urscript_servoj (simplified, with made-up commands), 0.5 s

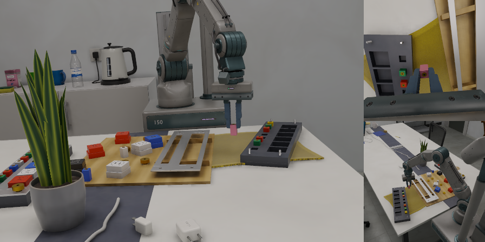R joints -19 37 2 92 -2 51 36, 577 192 98, -1 0 -100, -26 -97 1, 17. Torso joints 430. Base. Camera 1643 87 355, -97 -4 -22, -3 100 -7
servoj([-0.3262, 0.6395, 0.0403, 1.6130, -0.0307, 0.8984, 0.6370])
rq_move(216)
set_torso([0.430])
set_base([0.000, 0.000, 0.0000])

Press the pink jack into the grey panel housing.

servoj([-0.3909, 0.7574, 0.0447, 1.4169, -0.0312, 0.9682, 0.8043])
rq_move(255)
set_base([0.000, 0.000, -0.0004])
